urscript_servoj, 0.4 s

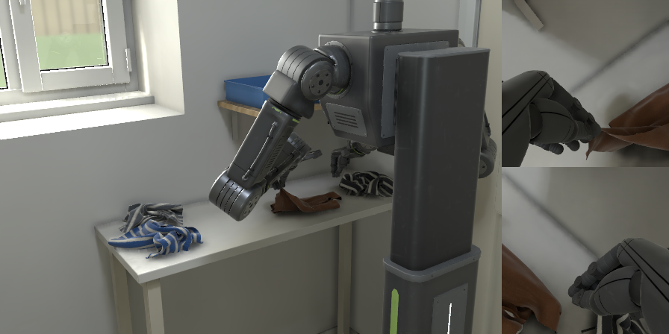R joints -11 30 -23 127 -9 -63 42, 423 -184 900, 23 -1 -97, 97 -3 23, 0, tips 13 40 104, 20 43 106, 5 40 105, -8 34 53, -18 33 48. L joints 16 29 -59 121 -12 -71 67, 422 30 908, 21 -17 -96, -97 6 -23, 0, tips 9 -41 104, 17 -39 104, 1 -41 107, -11 -39 102, -24 -40 92. Torso joints 823. Base. Camera -828 902 1420, 82 -50 -29, -53 -85 -3
servoj([-0.1833, 0.5231, -0.4075, 2.2157, -0.1567, -1.1070, 0.7363]) # right
rq_move(255) # right
set_thumb([0.013, 0.040, 0.104]) # right
set_index([0.020, 0.043, 0.106]) # right
set_middle([0.005, 0.040, 0.105]) # right
set_ring([-0.008, 0.034, 0.053]) # right
set_little([-0.018, 0.033, 0.048]) # right
servoj([0.2774, 0.5145, -1.0354, 2.1189, -0.2064, -1.2411, 1.1759]) # left
rq_move(255) # left
set_thumb([0.009, -0.041, 0.104]) # left
set_index([0.017, -0.039, 0.104]) # left
set_middle([0.001, -0.041, 0.107]) # left
set_ring([-0.011, -0.039, 0.102]) # left
set_little([-0.024, -0.040, 0.092]) # left
set_torso([0.823])
set_base([0.000, 0.000, 0.0000])

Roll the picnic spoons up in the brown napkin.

servoj([-0.1772, 0.5282, -0.3981, 2.2032, -0.1573, -1.0831, 0.7368]) # right
set_thumb([0.014, 0.039, 0.103]) # right
set_index([0.020, 0.041, 0.105]) # right
set_middle([0.004, 0.041, 0.105]) # right
set_ring([-0.008, 0.034, 0.054]) # right
set_little([-0.018, 0.033, 0.049]) # right
servoj([0.2879, 0.4997, -1.0336, 2.1051, -0.2167, -1.2332, 1.1741]) # left
set_thumb([0.015, -0.061, 0.095]) # left
set_index([0.016, -0.028, 0.099]) # left
set_middle([0.004, -0.032, 0.102]) # left
set_little([-0.023, -0.041, 0.092]) # left
set_base([0.000, 0.000, -0.0003])
